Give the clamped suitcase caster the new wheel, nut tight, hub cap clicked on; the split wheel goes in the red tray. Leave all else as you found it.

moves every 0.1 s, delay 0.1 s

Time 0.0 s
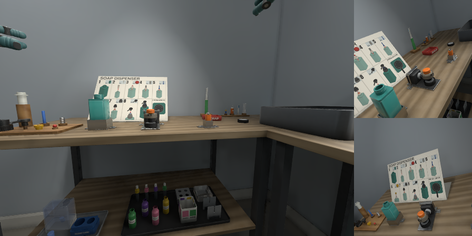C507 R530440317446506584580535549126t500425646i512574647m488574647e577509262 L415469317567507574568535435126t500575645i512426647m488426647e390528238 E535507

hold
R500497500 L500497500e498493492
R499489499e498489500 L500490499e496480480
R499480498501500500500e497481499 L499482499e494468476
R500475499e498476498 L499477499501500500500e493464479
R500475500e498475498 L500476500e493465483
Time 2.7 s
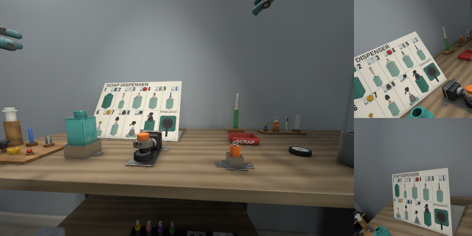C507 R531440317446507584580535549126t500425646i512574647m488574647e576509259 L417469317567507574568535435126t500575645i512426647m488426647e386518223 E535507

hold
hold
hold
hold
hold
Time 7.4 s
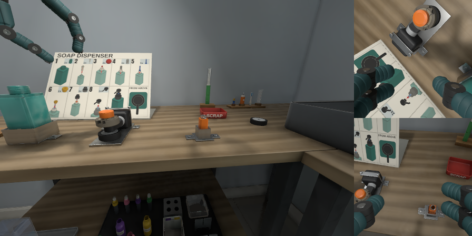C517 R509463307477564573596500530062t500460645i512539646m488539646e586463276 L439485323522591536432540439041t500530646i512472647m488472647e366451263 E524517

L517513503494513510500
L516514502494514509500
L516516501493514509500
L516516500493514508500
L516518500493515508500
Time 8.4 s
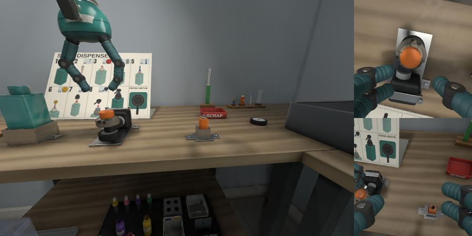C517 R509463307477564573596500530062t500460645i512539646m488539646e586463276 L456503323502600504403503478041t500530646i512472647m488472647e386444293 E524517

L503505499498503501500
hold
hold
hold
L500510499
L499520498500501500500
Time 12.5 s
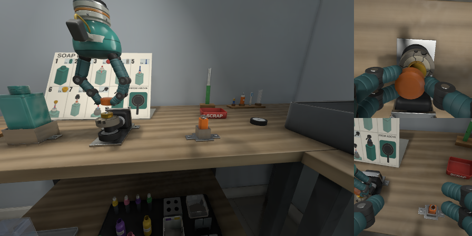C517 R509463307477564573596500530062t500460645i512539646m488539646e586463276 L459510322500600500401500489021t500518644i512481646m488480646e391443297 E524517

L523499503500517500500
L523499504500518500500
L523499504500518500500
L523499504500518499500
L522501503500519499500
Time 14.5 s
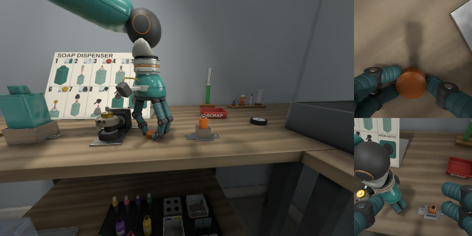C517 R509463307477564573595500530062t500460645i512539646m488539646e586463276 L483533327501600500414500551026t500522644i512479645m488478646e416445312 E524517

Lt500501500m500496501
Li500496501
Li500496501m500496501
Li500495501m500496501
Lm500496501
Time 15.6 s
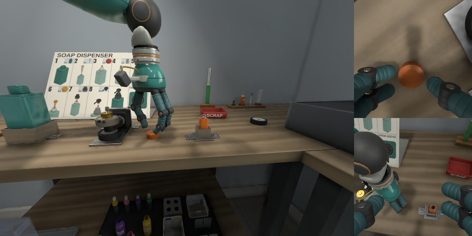C517 R509463307477564573595500530062t500460645i512539646m488539646e586463276 L483526327500600500415500553034t500523644i512473646m488472647e415443311 E524517

L497461500499516501500t500503501
L493466499500518501500t500500501i500503500m500503500
L484477498500519500500t500493499i500506499m500506499e480500491
L474487496500519500500t500499500i500502500m500502500
L466495495500519500500t500489497i500508498m500509498
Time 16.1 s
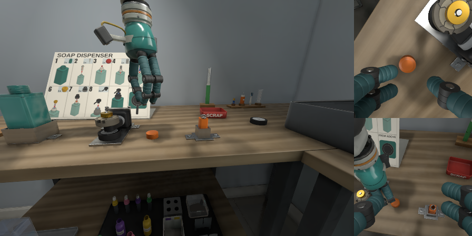C517 R509463307477564573595500530062t500460645i512539646m488539646e586463276 L478509326500600500436500577028t500522645i512477646m488477646e409438307 E524517

L463498494500519501500t500503501i500499501m500499501
L462501494499519501500
L465503495499519501500m500496501
L477509497500518500500
L489514499500516500500
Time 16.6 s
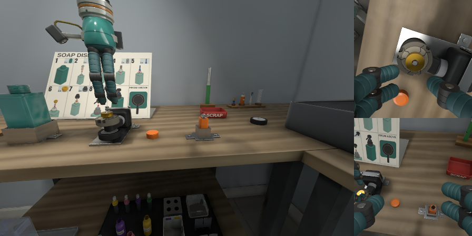C517 R509462307477564573595500530062t500460645i512539646m488539646e586463276 L459509323500600500467500594030t500524646i512477647m488477647e392442297 E524517

L497515500500513501500
L500513500500509501500
L500513500
L500513500500504500500
L500509500500518500500
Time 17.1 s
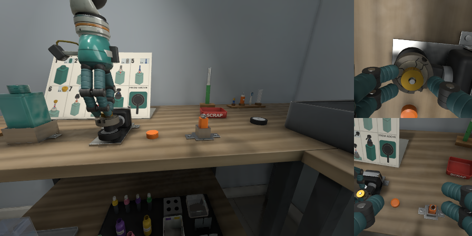C517 R509462307477564573596500530062t500460645i512539646m488539646e586463276 L457517322499600500484500599031t500524646i512477647m488477647e390443296 E524517

L501503500500533500500
L500502500500540501500
L500502500500541501500
L500502500499542501500
L499502500499539500500
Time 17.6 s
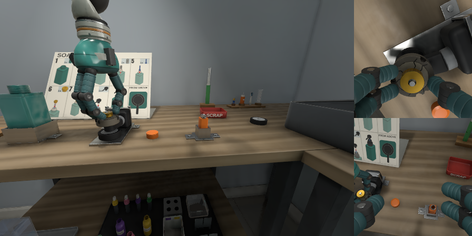C517 R509462307477564573595500530062t500460645i512539646m488539646e586463276 L458518322500600500546500589031t500524646i512476647m488477646e390443297 E524517

L499502500500525500500m500499501
hold
Lm500498501
Li500500499
Lt500499499i500501499m500499500
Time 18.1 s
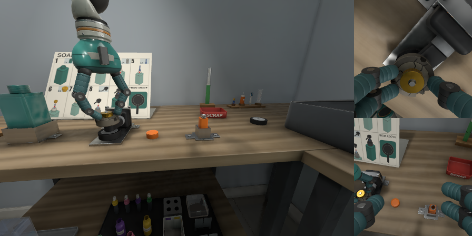C517 R509462307477564573595500530062t500460645i512539646m488539646e586463276 L458518322500600500570501571031t500524646i512476647m488477646e391443297 E524517

L499501501t500493498i500506499m500505499
L498500500t500485495i500512497m500511497
Lt500474489i500521493m500521493
L499499499t500463478i500527487m500527487
Li500525488m500525488
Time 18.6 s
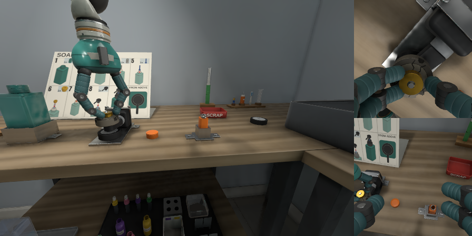C517 R509462307477564573595500530062t500460645i512539646m488539646e586463276 L458518322500600500570500571021t500521645i512483645m488484645e390443297 E524517

Lt500462477i500526488m500526487
Li500524488
hold
L500500500500500500500i500523489
hold
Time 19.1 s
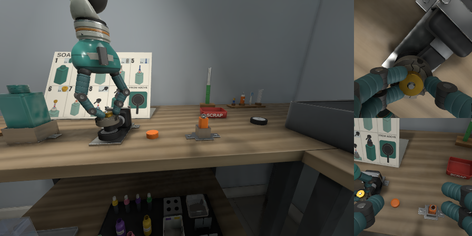C517 R509462307477564573595500530062t500460645i512539646m488539646e586463276 L458518323500600501570499571019t500521645i512486644m488484645e390443296 E524517

Lt500462477m500527487
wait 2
Lt500463479i500522490m500526488
Lt500481492i500511496m500513495
Lt500501500i500500501m500501500
Lt500502500i500499500m500499500
Lt500503500i500497500m500497500
Lt500504500i500496499m500496500
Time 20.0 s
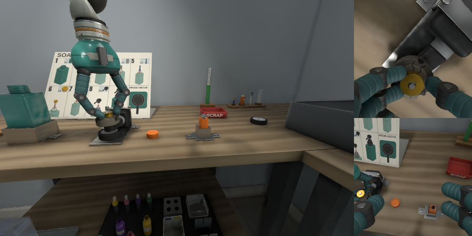C517 R509462307477564573595500530062t500460645i512539646m488539646e586463276 L457518323500600501570499571021t500522645i512485645m488483645e390443296 E524517

Lt500503500
Lt500501500m500497500
Li500499500m500499500
L500499499i500496501m500497500
L500498500t500501501i500495503m500498502
L500497500t500499500i500498502m500499501
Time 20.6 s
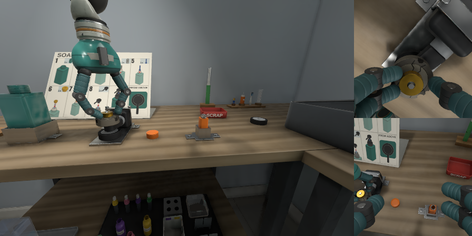C517 R509462307477564573595500530062t500460645i512539646m488539646e586463276 L458518323500600500570500571028t500525645i512481644m488479645e390443296 E524517

Lt500490497i500506499m500507499
L500499500t500495499i500503499m500503499
Lt500501501i500498501m500498501
Lt500505502i500495501
hold
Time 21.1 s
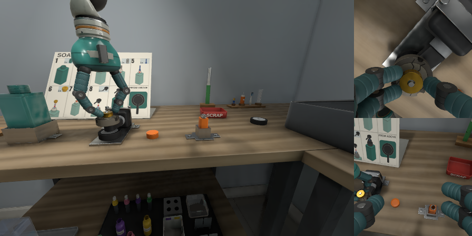C517 R509462307477564573595500530062t500460645i512539646m488539646e586463276 L458517323500600501570499571024t500521644i512480646m488480646e390443296 E524517

Lt500500501i500500501m500500501
L500500499i500501500m500501500
L500500498t500499500i500501500
L500500498t500498499i500502499m500502499
Lt500488496i500510497m500510497
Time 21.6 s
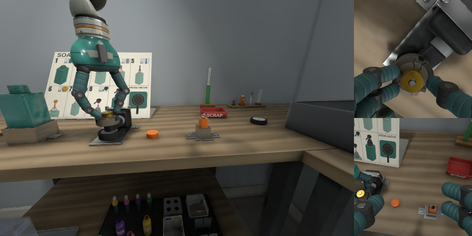C517 R509462307477564573595500530062t500460645i512539646m488539646e586463276 L458517322500600500570499571028t500523646i512478647m488478647e390443296 E524517

Lt500496500i500504500m500504500
Lt500490497i500507498m500508498
L499500499t500477489i500516494m500515494
Lt500469482i500523489m500522489
L499501499t500474486i500519492m500517492
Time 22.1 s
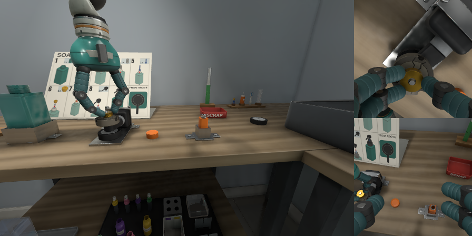C517 R509462307477564573595500530062t500460645i512539646m488539646e586463276 L458517322500600501570499571015t500516644i512484645m488485645e390443296 E524517

L499504499t500482491i500516494m500516494
L499505500t500485493i500513495m500513495
Lt500488495i500511496m500510496
L499506500t500479490i500518493m500517493
Lt500479489i500518492m500518492
L499506500499495500500t500478488i500519492
L499506500499488500500i500520491m500519491
L499506500499478500500t500477487m500520491
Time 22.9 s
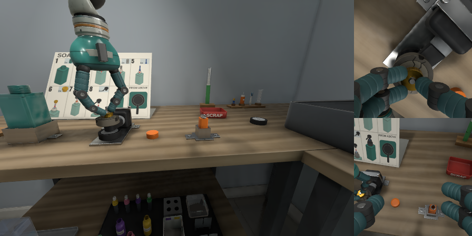C517 R509462307477564573595500530062t500460645i512539646m488539646e586463276 L458516322501600501568499573007t500511642i512486645m488487645e390443296 E524517

L499506500500468500500
L498506500500458500500t500476485i500521490m500520490
L498506500499450499500
L498506500499459499500t500474485i500522490m500521490
L498506500499479500500
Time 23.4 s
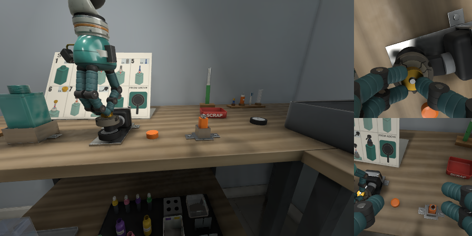C517 R509462307477564573596500530062t500460645i512539646m488539646e586463276 L458516322500600501512499599007t500511642i512486644m488488644e390443296 E524517

Lt500473483i500524489m500523489
hold
L500500501500500500500t500472482i500525488m500524488
hold
Lt500470481i500525487m500524487
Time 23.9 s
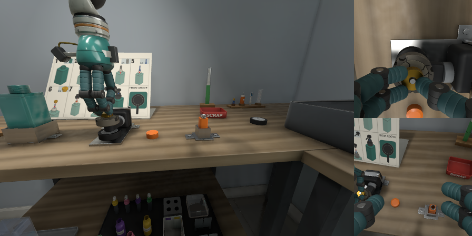C517 R509462307477564573595500530062t500460645i512539646m488539646e586463276 L458516322500600501494499600007t500511642i512486645m488488645e390442296 E524517

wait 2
Lt500473482i500523488m500522488
Lt500487493i500511495m500510495
Lt500507501i500495500m500494500
Lt500516503i500488502m500487502
Lt500519503i500486502m500485502
L500501500t500518503i500489502
Lt500506501i500496500m500496500
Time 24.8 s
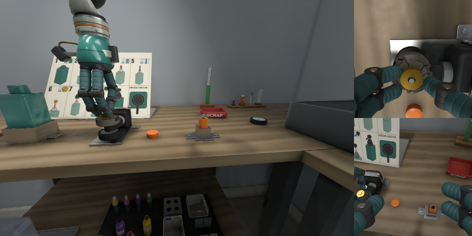C517 R509462307477564573595500530062t500460645i512539646m488539646e586463276 L458516323500600501494499600022t500520644i512480646m488480646e390442296 E524517

Lt500499500
L499501499t500497500i500501500
L499503499
L499503499499503500500
L499501500499511500500t500491498i500507499m500507499
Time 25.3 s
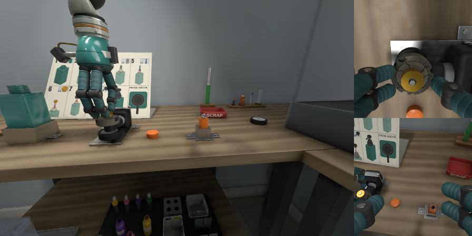C517 R509462307477564573595500530062t500460645i512539646m488539646e586463276 L457517322500600501494499600037t500528645i512473646m488474646e390442296 E524517

L500500500500513500500t500498500i500502500m500502500
Lt500490497i500508498m500507498
L500500500500502500500t500502501i500499501m500499501
Lt500502501m500499501
Lt500504502i500497501
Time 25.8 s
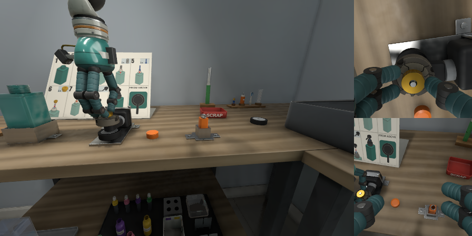C517 R509462307477564573595500530062t500460645i512539646m488539646e586463276 L457517322501600500508500600025t500521644i512479646m488479645e390442296 E524517

L500500500500501501500t500494501i500507500m500506501
L500500500500503501500t500496500i500502500m500502500
L500500500500504500500t500493498i500506499m500505499
L500500499500504500500t500499500i500505500m500506500
L500500499500498500500m500505500
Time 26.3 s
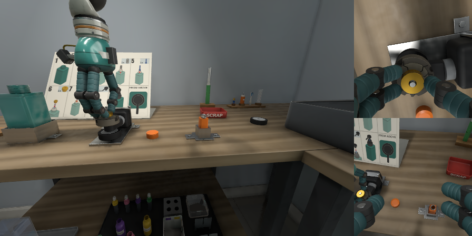C517 R509462307477564573596500530062t500460645i512539646m488539646e586463276 L457517322500600500511500599023t500521646i512480647m488480647e390442296 E524517

L500500499500486500500i500504500m500505500
L500500500500471499500t500495498i500502499m500502499
L500500500500457499500t500488495i500506497m500506497
L499500500500448499500t500482493i500510496m500511496
L499500500500445499500t500482493i500511496m500512495
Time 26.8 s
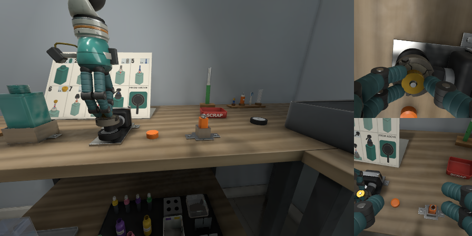C517 R509462307477564573595500530062t500460645i512539646m488539646e586463276 L457517322500600500473500596018t500520645i512486646m488484647e390442296 E524517

L499499499500445499500i500511496m500513495
L500499499501445499500
L499500499500445499500
L499499499500445499500e499503500
L499499499500445499500
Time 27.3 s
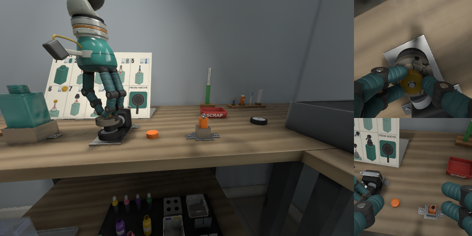C517 R509462307477564573595500530062t500460645i512539646m488539646e586463276 L457517322501600501404500527016t500518645i512486646m488484646e390442295 E524517

L499500499500445499500
L499500499500444499500
L499499499500444499500
L499499499500445499500
L499500500500445499500t500486494i500513495m500515494
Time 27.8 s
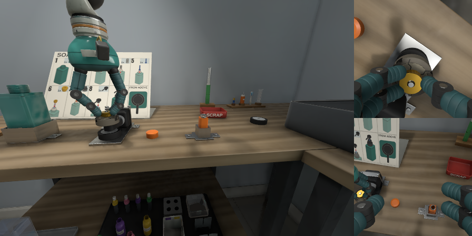C517 R509462307477564573596500530062t500460645i512539646m488539646e586463276 L457517322501600501428501431016t500517645i512485646m488483647e389442295 E524517

L499500499500444499500
L499499499500445500500
L499499499499445500500e501502502
L499500499500445499500
L499500499500444499500
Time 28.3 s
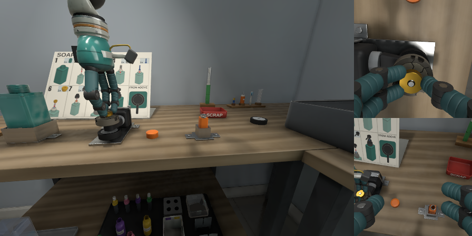C517 R509462307477564573596500530062t500460645i512539646m488539646e586463276 L458517322500600501511501401016t500517645i512485646m488483647e390441296 E524517

L499499499500444499500
L499499499500445499500
L499499499500445499500
L499500499500456499500t500492497i500508497m500508497
Lt500499500i500501500m500501500
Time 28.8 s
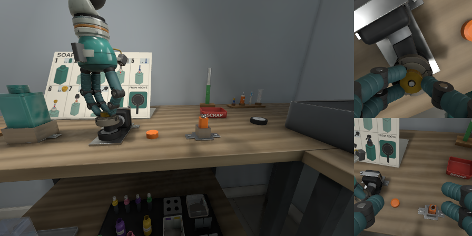C517 R509462307477564573595500530062t500460645i512539646m488539646e586463276 L458517322500600501591500459016t500517645i512485646m488484646e390441296 E524517

L499499498499498500500t500501500i500498500m500498500
L499499498499504501500t500502500i500497500m500497500
L499500498500514501500t500503500i500496500m500496500
L500500499500533501500t500502499m500496500
L500500500500548500500
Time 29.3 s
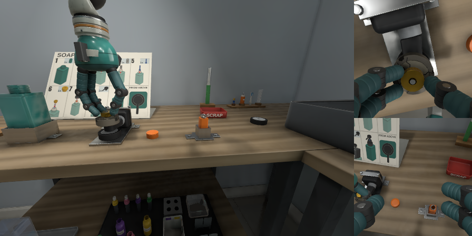C517 R509462307477564573595500530062t500460645i512539646m488539646e586463276 L458517322500600500597500477023t500521646i512482647m488481646e390441296 E524517

L500500500500552501500i500498500e497504500
L499500499500553501500
L499501500500553501500t500501501
L500500500500553501500i500499500
L500500500500553501500
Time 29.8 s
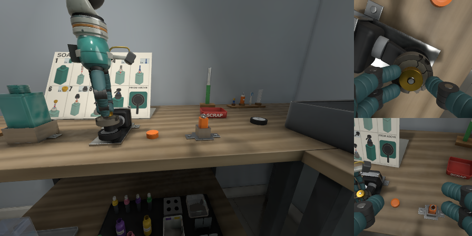C517 R509462307477564573595500530062t500460645i512539646m488539646e586463276 L457517321500600501538501408027t500522645i512479647m488479646e390442296 E524517

L500500500499554501500
L499500500499553501500
L499500500500553501500
L499500501500553501500
L500500501500553501500
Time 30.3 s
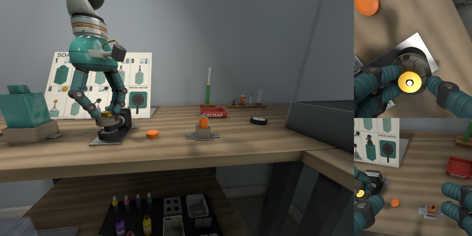C517 R509462307477564573596500530062t500460645i512539646m488539646e586463276 L457517321500600500443500418028t500523646i512478647m488479646e389442295 E524517

L500500501500553501500
L500500500500553501500
L500500500500553501500e499504501
L500501501500553501500
L500501501500553501500
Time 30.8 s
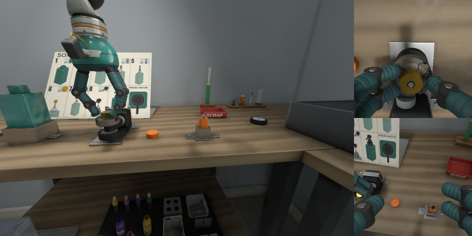C517 R509462307477564573595500530062t500460645i512539646m488539646e586463276 L457517322500600501400500503028t500523646i512478647m488479646e389442295 E524517

L501500501500553501500
L500500500500553501500
L500500500500553501500
L501500500500553501500
L501500500500553501500
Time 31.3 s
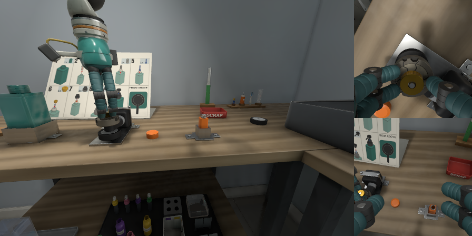C517 R509462307477564573595500530062t500460645i512539646m488539646e586463276 L457517322500600501447500585028t500523646i512478647m488479646e389442296 E524517

L501500500500553501500
L500500500500553501500
L500500500500553501500
L501500500500543501500
L501500500500523501500
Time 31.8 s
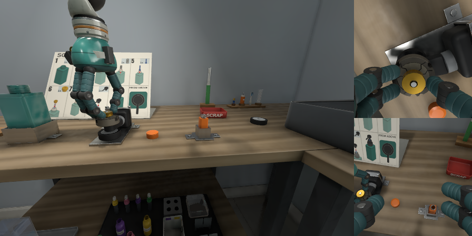C517 R509462307477564573595500530062t500460645i512539646m488539646e586463276 L457517322501600500542499591028t500523646i512478647m488479646e390442296 E524517

hold
hold
L499500500500501500500t500496500i500504500m500503500
L499500500500503500500t500495500i500506500m500505500
L500500500500505500500t500495500
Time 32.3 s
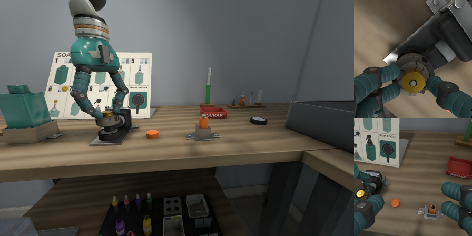C517 R509462307477564573595500530062t500460645i512539646m488539646e586463276 L458517322500600500560500580028t500523646i512478647m488479646e390442296 E524517

L500500500500503500500t500500499i500506500m500505500e499504501
L499500500500491500500t500500499i500505499m500505500
L499500500500477499500i500501499m500505500
L500500500500463499500t500491498i500503499m500503499
L500500500500453499500t500484495i500507497m500508496
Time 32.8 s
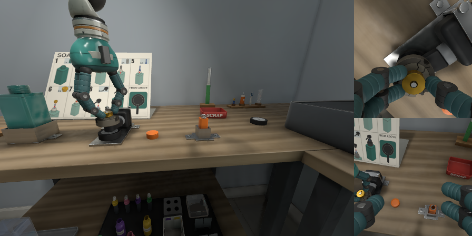C517 R509462307477564573595500530062t500460645i512539646m488539646e586463276 L457517322500600501551499586020t500522646i512486647m488484647e390443296 E524517

L500500501500448499500
L499500500500447499500i500508497m500509496
L499500499500447499500
L499500499500448499500i500509497m500511496
L499500499500448499500t500486495i500510497m500512496
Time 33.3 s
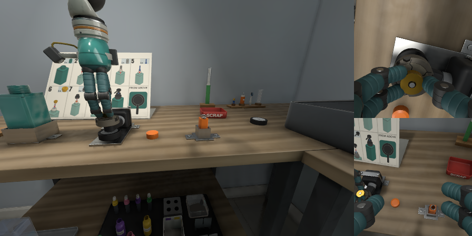C517 R509462307477564573595500530062t500460645i512539646m488539646e586463276 L457517322500600500461500592017t500518645i512486646m488484646e390442296 E524517

L499500500500447499500
L499500500500447499500t500484494i500511496m500513495e499503500
L499500499500448499500t500484493i500513495m500515494
L499500499500448499500
L499500499500447499500
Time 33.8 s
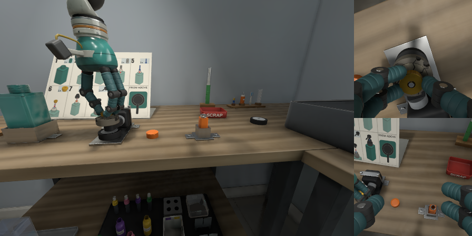C517 R509462307477564573596500530062t500460645i512539646m488539646e586463276 L457517322501600501402501519016t500517645i512485647m488483647e389442295 E524517

L499500499500448500500
L499500500500447500500
L499500500500447499500
L499499499500448499500
L499500499500448499500
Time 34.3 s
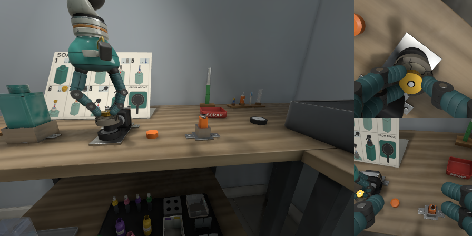C517 R509462307477564573595500530062t500460645i512539646m488539646e586463276 L457517322500600500430501428016t500517645i512485647m488483647e390442295 E524517

L499500500500447499500
L499499500500447499500e500503501
L499500499500447500500
L499500500500448500500
L499499500500448499500
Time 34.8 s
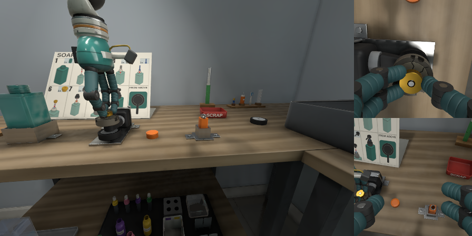C517 R509462307477564573595500530062t500460645i512539646m488539646e586463276 L458517322501600500511500401016t500517645i512485647m488483647e390442296 E524517

L498499499500447499500
L498500499500447499500
L499500499500448499500
L499499499500451500500t500488496i500510497m500511496
L499499499500471500500t500496499i500503499m500504499
